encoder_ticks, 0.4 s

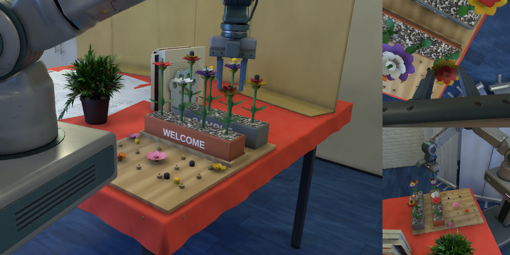R joints -115 -64 -107 95 -64 73 7, 567 -199 210, 0 0 -100, 26 -97 0, 43. Torso joints 562. Base. Camera -351 -485 442, 86 37 -34, 40 -91 4
737,1325,831,3130,1322,2873,2130,43,562,0,0,2048

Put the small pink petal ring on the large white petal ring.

740,1344,848,3126,1342,2890,2128,48,562,0,0,2048
